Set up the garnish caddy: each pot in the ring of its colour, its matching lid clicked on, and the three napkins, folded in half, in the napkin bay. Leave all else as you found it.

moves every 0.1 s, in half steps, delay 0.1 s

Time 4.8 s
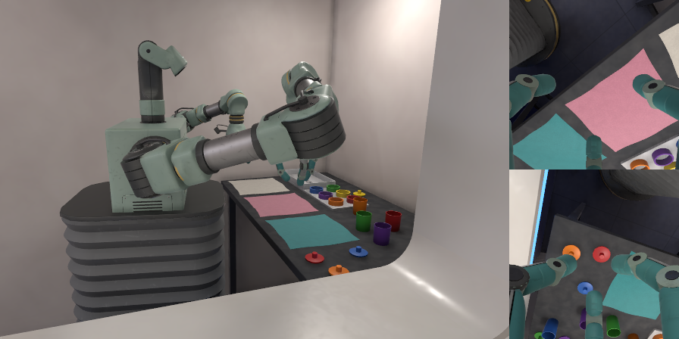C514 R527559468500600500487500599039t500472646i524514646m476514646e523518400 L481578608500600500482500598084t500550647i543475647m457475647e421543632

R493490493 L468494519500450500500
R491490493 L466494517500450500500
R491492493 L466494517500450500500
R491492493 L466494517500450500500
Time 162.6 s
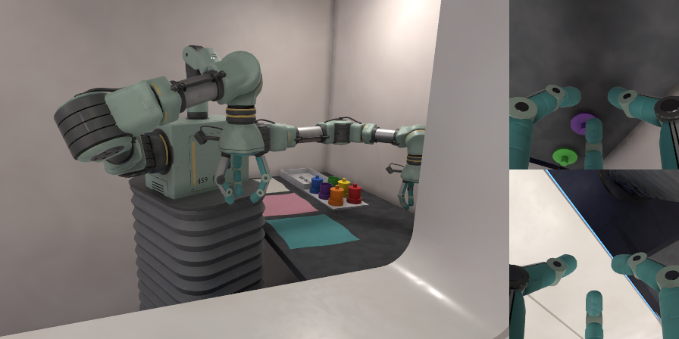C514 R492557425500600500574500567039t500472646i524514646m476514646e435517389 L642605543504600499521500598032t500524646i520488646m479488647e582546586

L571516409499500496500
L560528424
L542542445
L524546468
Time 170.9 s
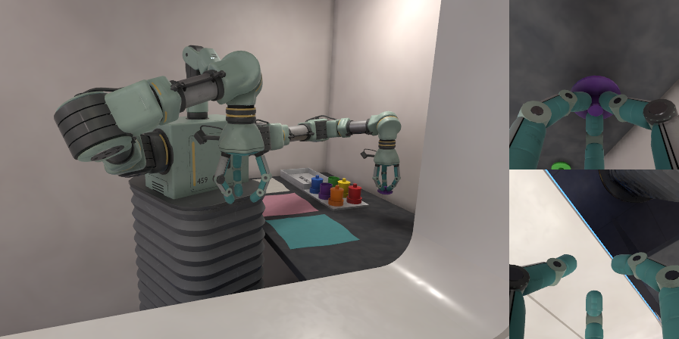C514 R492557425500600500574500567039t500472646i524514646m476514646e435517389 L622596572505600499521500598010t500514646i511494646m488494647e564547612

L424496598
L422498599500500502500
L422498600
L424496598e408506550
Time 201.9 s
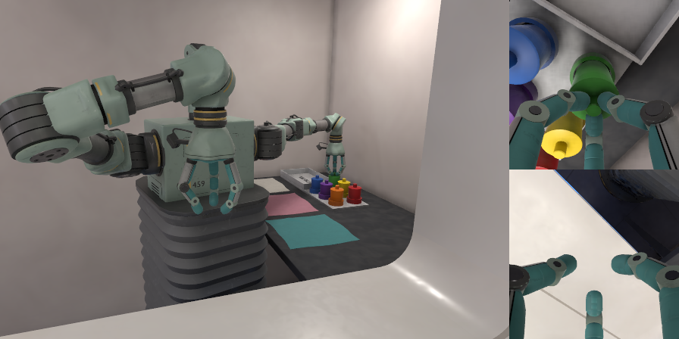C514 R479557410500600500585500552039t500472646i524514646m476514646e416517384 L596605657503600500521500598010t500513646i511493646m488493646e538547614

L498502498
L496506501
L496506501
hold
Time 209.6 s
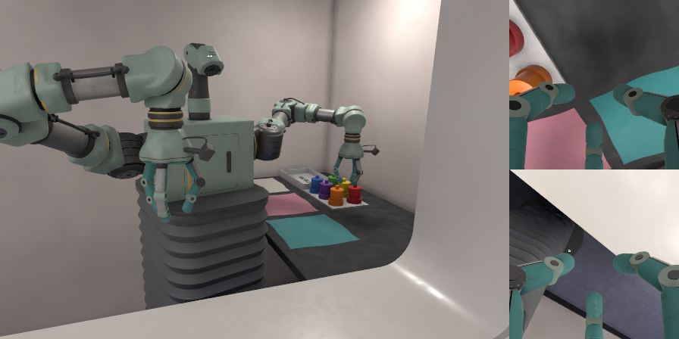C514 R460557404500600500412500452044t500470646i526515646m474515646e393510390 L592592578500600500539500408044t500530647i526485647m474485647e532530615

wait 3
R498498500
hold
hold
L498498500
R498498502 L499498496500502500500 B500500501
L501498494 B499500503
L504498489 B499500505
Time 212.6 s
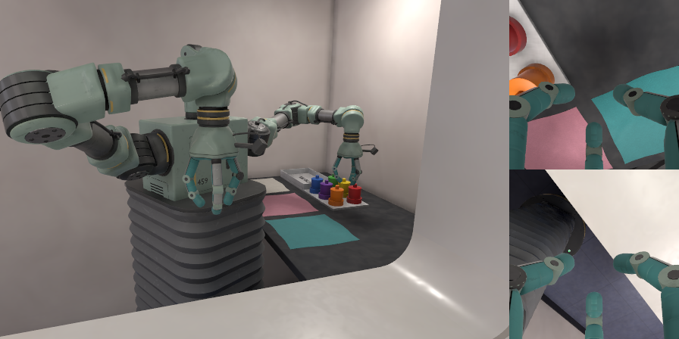C514 R481557413500600500426500433044t500470646i526515646m474515646e417510385 L591591580500600499539500408044t500530647i526485647m474485647e538533626

L534496426500514500500 B495500525
L536496426500514500500 B495499525
L538498426500514500500 B494499525
L535498424500512498500 B494500525
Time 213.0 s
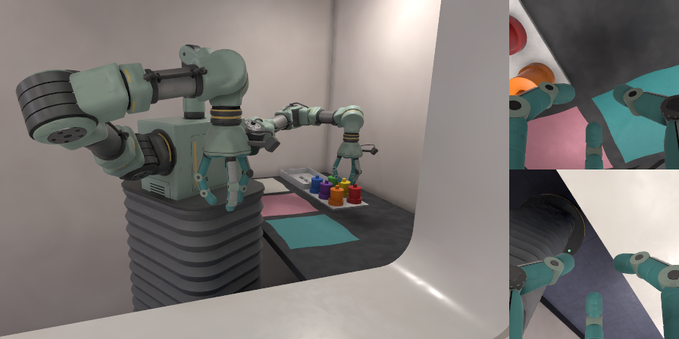C514 R486557417500600500431500427044t500470646i526515646m474515646e425510384 L591591580499600500539500408044t500530647i526485647m474485647e540535628

L536498428500512498500 B494500525
L536498428500512500500 B495500524
L536498428500514500500 B495500524
L534496426500514500500 B495500524
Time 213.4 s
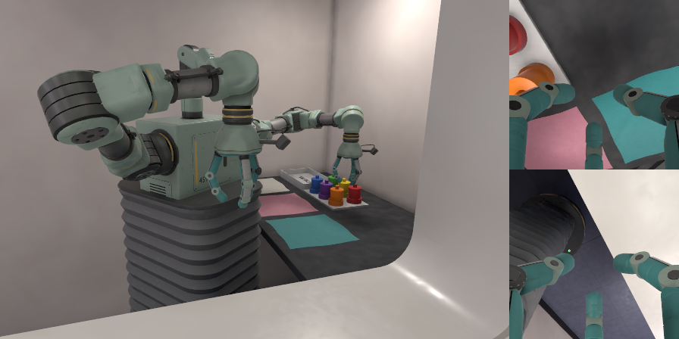C514 R491557422500600500437500423044t500470646i526515646m474515646e433510384 L591591580500600500539500408044t500530647i526485647m474485647e541540629

L534496428500512500500 B494500524
L532496431500512498500 B495500523
L531496435500512498500 B495500522
L531498435500512500500 B495499521
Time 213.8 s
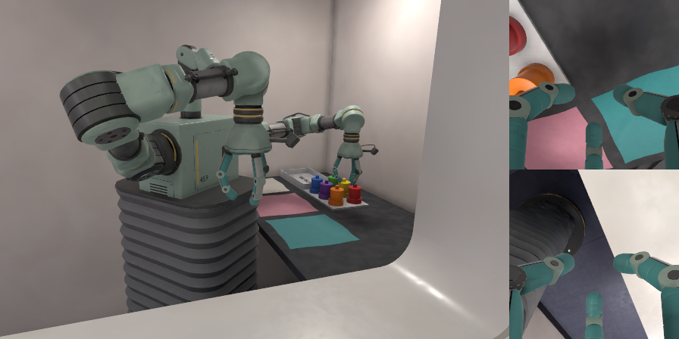C514 R496557426500600500442500418044t500470646i526515646m474515646e440510384 L591591580500600500539500408044t500530647i526485647m474485647e543547629

L529498437500510500500 B495499520
L527496439500510500500 B496500520
L526496442500510498500 B496500519
L526498446500510500500 B496500518
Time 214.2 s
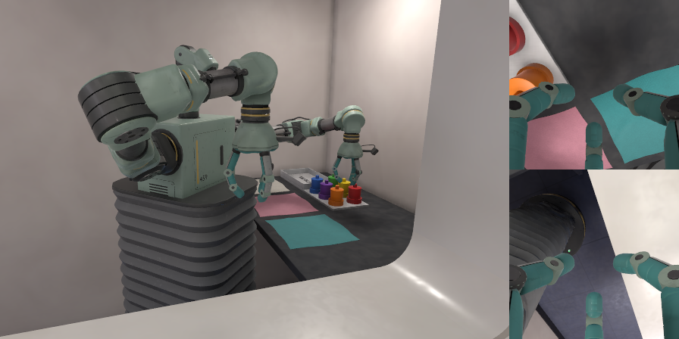C514 R500557430500600500448500415044t500470646i526515646m474515646e447510385 L591591579500600500539500408044t500530647i526485647m474485647e543551628

L525498450500510500500 B496500517
L521496452500508500500 B497500516
L520496457500508498500 B497500514
L518496459500506498500 B497500513
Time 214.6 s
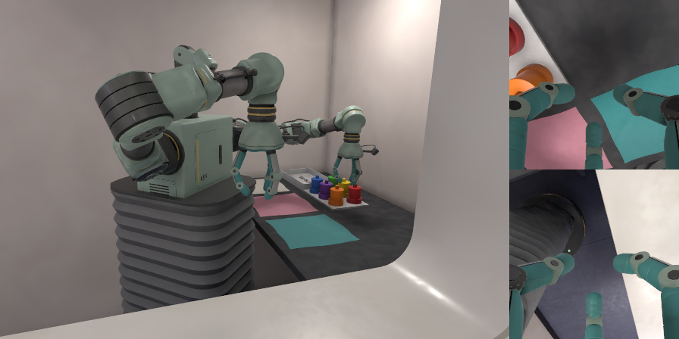C514 R503557434500600500452500412044t500470646i526515646m474515646e452510386 L591592579499600500538500408044t500530647i526485647m474485647e543553626

L517496461500506500500 B497500512
L513496468500506500500 B498500510
L512496472 B498500509
L511498476500504500500 B498500508
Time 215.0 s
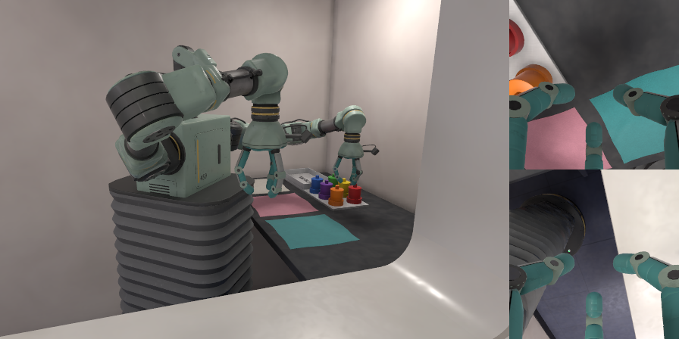C514 R505557436500600500455500411044t500470646i526515646m474515646e456510387 L592591578500600500538500408044t500530647i526485647m474485647e543553625

L507498481500504500500 B498500506
L506496483 B499500504
L502496488 B500500503
L501496492
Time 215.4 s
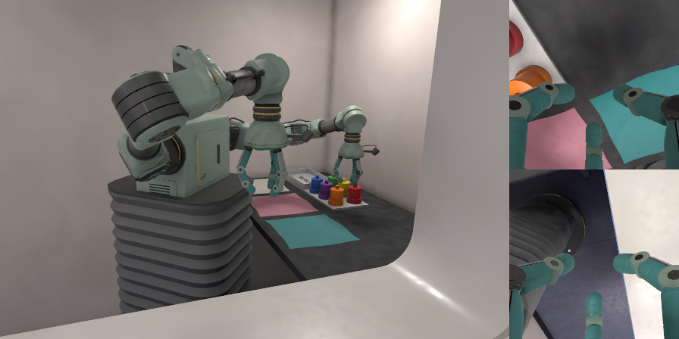C514 R506557438500600500456500410044t500470646i526515646m474515646e458510388 L592591578499600500538500407044t500530647i526485647m474485647e543553625

hold
B500500501
L495498497 B500500503
L497496492500502498500 B500501504
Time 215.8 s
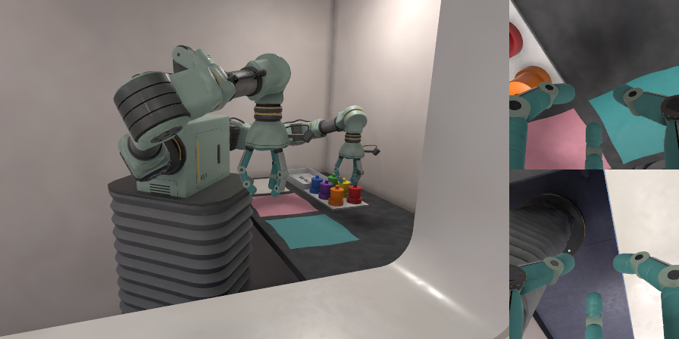C514 R506557438500600500457500410044t500470646i526515646m474515646e459510388 L592591578499600500538500408044t500530647i526485647m474485647e543553624

L498498486 B500502505
L501498480500504500500 B501502506
L502498475500504500500 B501502508
L504498471500504500500 B501502509
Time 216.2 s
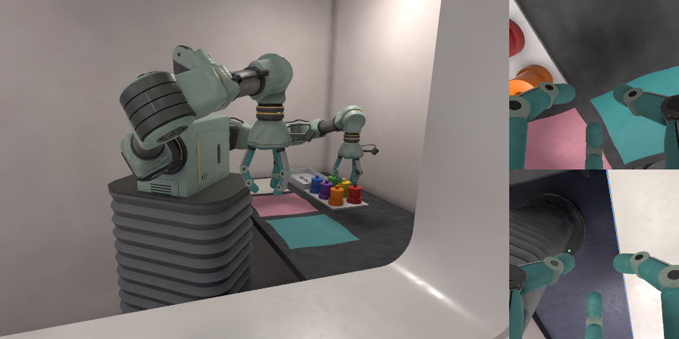C514 R508557440500600500458500409044t500470646i526515646m474515646e461510388 L592591579500600500538500408044t500530647i526485647m474485647e543554625

L503496467500504500500 B501503510
L503496465500506500500 B501503511
L504496461500508500500 B501503512
L504498459500508500500 B501503514
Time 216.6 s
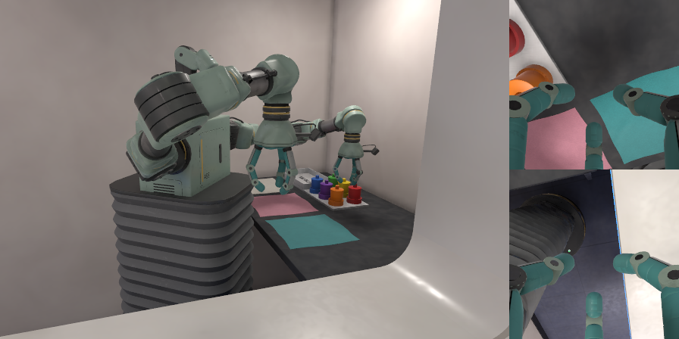C514 R511557443500600500461500408044t500470646i526515646m474515646e466510390 L592591579500600500539500408044t500530647i526485647m474485647e543554626

L505496453500508500500 B501504515
L505498449500508500500 B501504516
L506498447500508498500 B502505516
L506498443500508498500 B502505517
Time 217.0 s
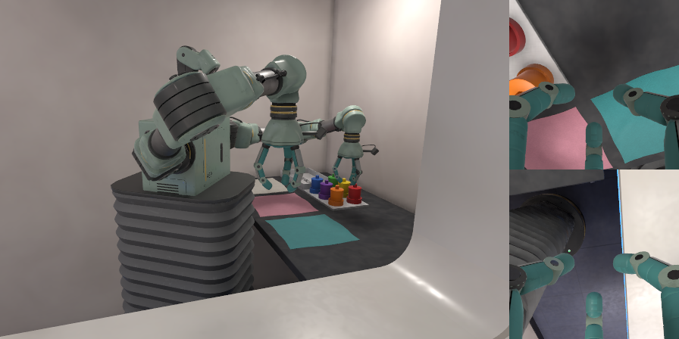C514 R516557447500600500465500406044t500470646i526515646m474515646e472510392 L591592579499600500539500408044t500530647i526485647m474485647e543553626

L509496440500510500500 B502505518
L509496436500510500500 B502505520
L506496434500510500500 B502505520
L508498432500510500500 B502505521
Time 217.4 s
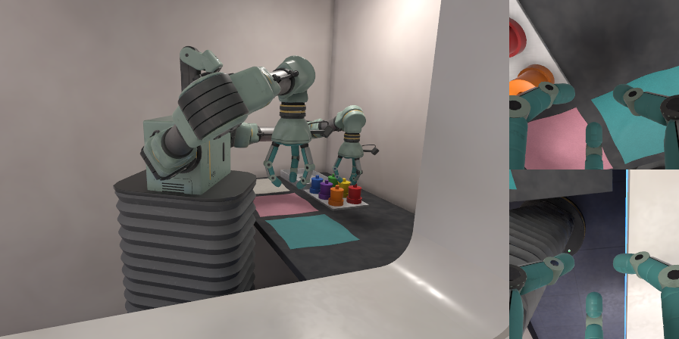C514 R522557453500600500471500404044t500470646i526515646m474515646e481510396 L592591579500600500539500408044t500530647i526485647m474485647e544553627

L508496428500512500500 B502506522
L509496426500512500500 B502506522
L509498426500512500500 B502506522
L509498424500512498500 B502506523
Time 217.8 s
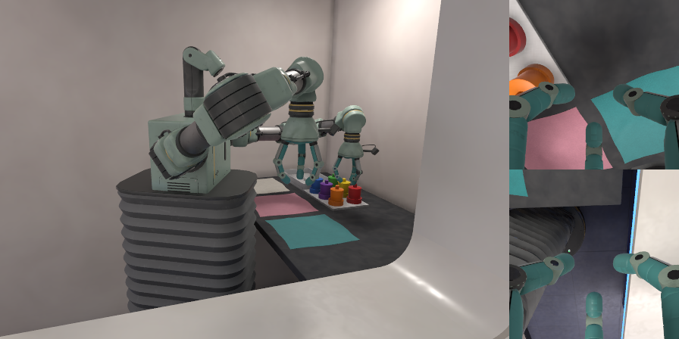C514 R527557460500600500477500403044t500470646i526515646m474515646e490510400 L592591579499600500539500408044t500530647i526485647m474485647e544553627

L509496422500512498500 B502506524
L509498422500512498500 B502506525
L510498420500514500500e534508432 B503507525
L510498418498514500500e534506432 B503507525
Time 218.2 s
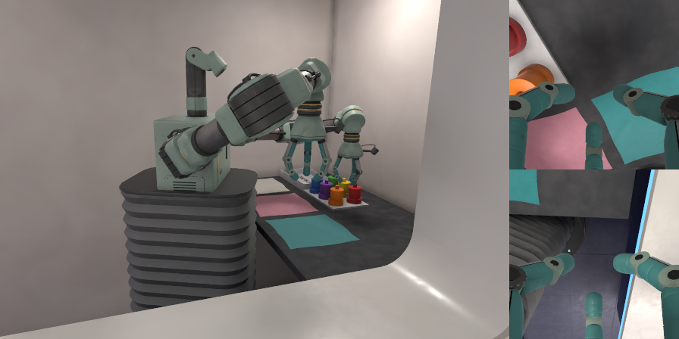C514 R533557469500600500484500401044t500470646i526515646m474515646e501510406 L591591579500600500539500408044t500530647i526485647m474485647e544552628

L510498418498514500500e534506430 B502507525
L510498418500514500500 B502507525
L508496418500514500500 B502507525
L510496418500512500500 B503506525
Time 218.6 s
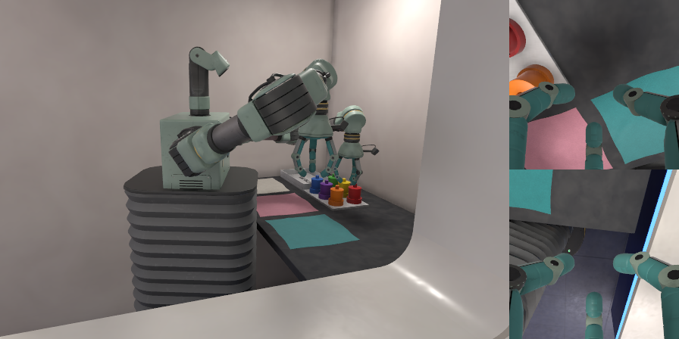C514 R539557478500600500491500400044t500470646i526515646m474515646e511510413 L592591579500600500538500408044t500530647i526485647m474485647e544553627

L510498418500512500500 B502506525
L510498416500512498500 B502507525
L510498418500514498500 B502507525
L508496420500514498500 B503506525
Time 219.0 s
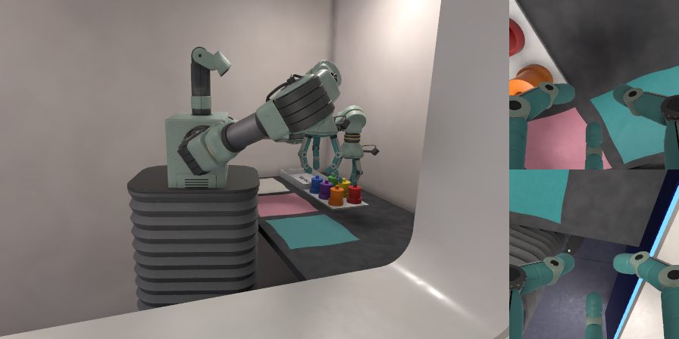C514 R544557488500600500499500400044t500470646i526515646m474515646e521510421 L591592579500600500539500408044t500530647i526485647m474485647e543552626

L511496422500514500500 B503506524
L508496420500512500500e526502427 B502507524
L509498422500512500500 B502507523
L507498426498512500500 B502506523
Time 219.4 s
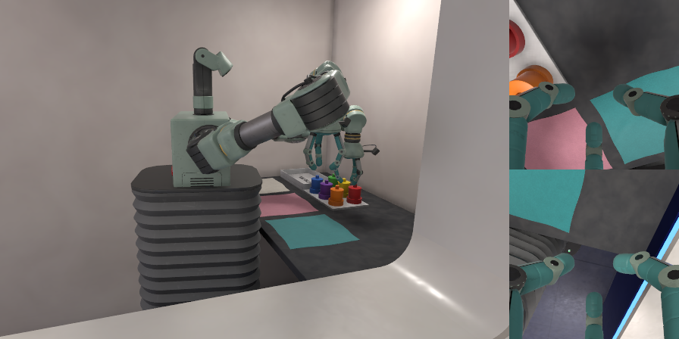C514 R548557497500600500506500400044t500470646i526515646m474515646e530510430 L592591579500600500538500408044t500530647i526485647m474485647e542551625

L508496428498512500500 B502505522
L508496430500512498500 B502505522
L508498430500512498500 B502506521
L508498434500510498500 B502506520
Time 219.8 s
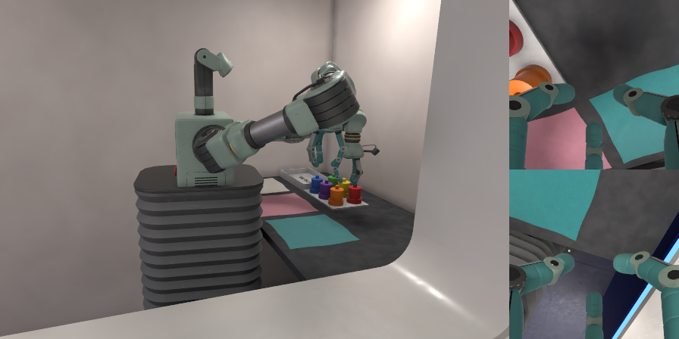C514 R551557506500600500513500401044t500470646i526515646m474515646e538510438 L592591578500600500538500408044t500530647i526485647m474485647e540550623

L507498438500510500500 B502505519
L505496441500510500500 B502505518
L505496441500510500500 B502505518
L506498445500510498500 B502504517
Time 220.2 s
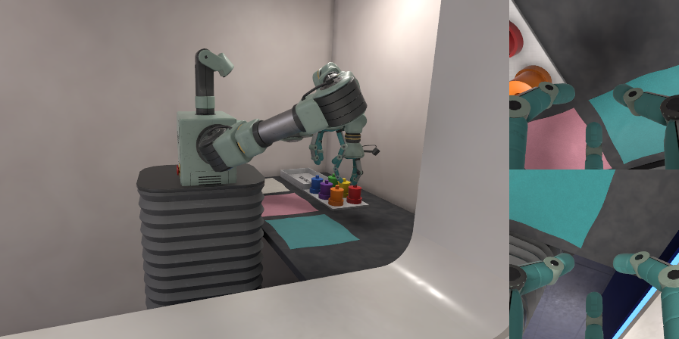C514 R553557514500600500518500402044t500470646i526515646m474515646e544510445 L592591578500600500538500407044t500530647i526485647m474485647e538549621

L505498449500508498500 B501504516
L503498451500508500500 B501504514
L501496455500508500500e509504450 B501504513
L502496461e507504454 B501503512
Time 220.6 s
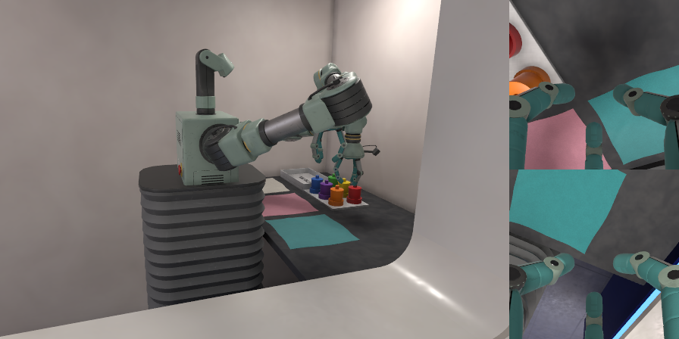C514 R555557521500600500523500403044t500470646i526515646m474515646e549510452 L592591577500600500537500407044t500530647i526485647m474485647e537548619

L503498463500506500500 B501503511
L503498467 B501502510
L502498471500506500500 B501502509
L500498476 B501502508
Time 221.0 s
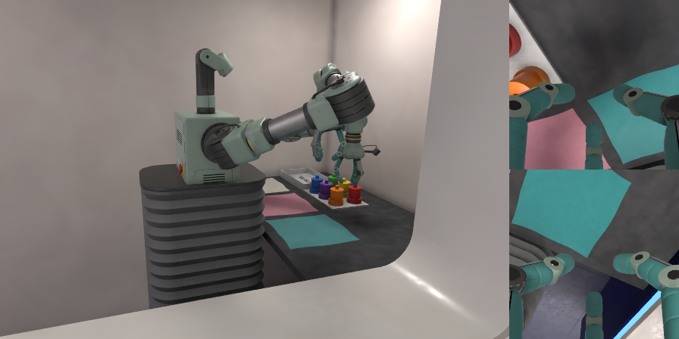C514 R556557526500600500526500403044t500470646i526515646m474515646e552509456 L592591577499600500538500407044t500530647i526485647m474485647e536548617

L499496480 B501502507
L500498484500502498500 B501501505
L498496488500502498500 B500501504
L499498490
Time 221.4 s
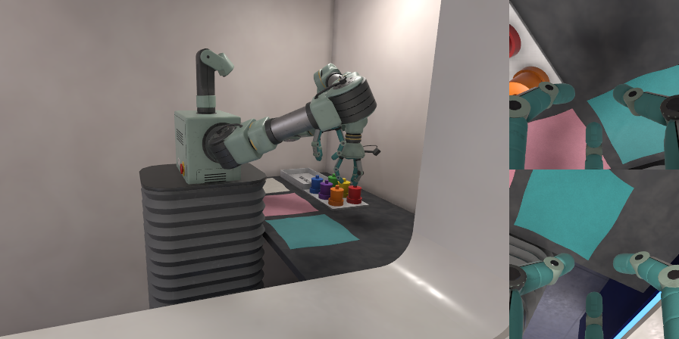C514 R556557528500600500528500404044t500470646i526515646m474515646e554509459 L592591577500600500537500407044t500530647i526485647m474485647e535547616

hold
hold
hold
hold
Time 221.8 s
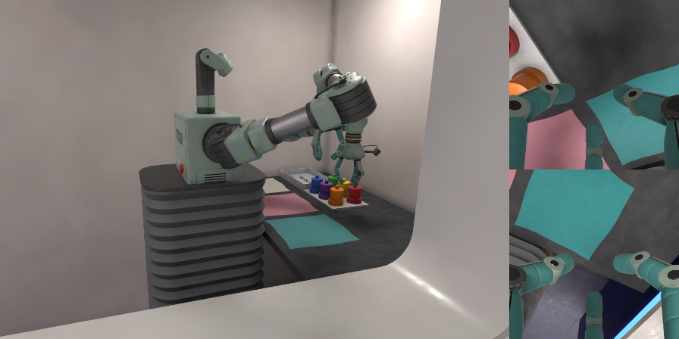C514 R556557528500600500528500404044t500470646i526515646m474515646e554509460 L592591576500600500537500407044t500530647i526485647m474485647e535547615

hold
Le500492498
Re502502502 Le500478500
Re503502504 Le498464502
Le497458505
